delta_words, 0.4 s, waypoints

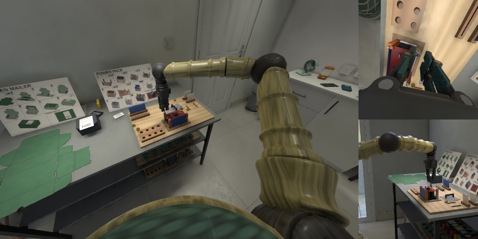R -101 471 640, 0 100 -1, -48 1 88, 22. Camera 617, 0 67 74, 100 0 0

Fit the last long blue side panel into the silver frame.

R left 139 down 2 away 58 tipaway 0
